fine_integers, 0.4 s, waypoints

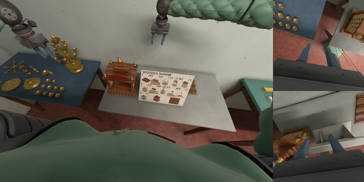R 794 -34 1200, 0 0 -100, 0 -100 0, 60. L 500 606 1232, 0 0 -100, 10 -99 0, 45. Base. Head 9 59. Camera 130 16 1591, 51 8 -86, 16 -99 0
79435,-3368,119964,31380,-14,-19,6009,50039,60593,123220,31362,1595,24,4484,0,0,0,1573,10228

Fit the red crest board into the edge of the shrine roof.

done
